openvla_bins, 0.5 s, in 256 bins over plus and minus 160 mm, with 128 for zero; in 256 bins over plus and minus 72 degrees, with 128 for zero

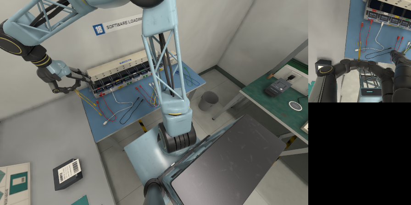R -437 -76 603, 5 48 87, 77 -58 28, 0, tips 0 -12 159, 30 94 176, 0 5 160, -30 95 176. Base. Camera 1631, 0 -53 -85

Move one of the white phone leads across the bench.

183 118 177 128 129 129 0 128 128 128 128 128 128 128 128 128 128 128 128 128 128 128
